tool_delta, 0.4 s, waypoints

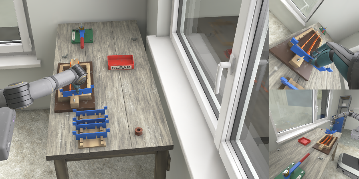R -264 1037 1373, -1 100 8, -13 -8 99, 0, tips 12 31 104, 21 43 106, 5 45 105. Base. Camera 1151, 1 60 80, 100 -1 0

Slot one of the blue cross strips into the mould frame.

R521593519499500500499t502513495i498493497m500495497 B500500500
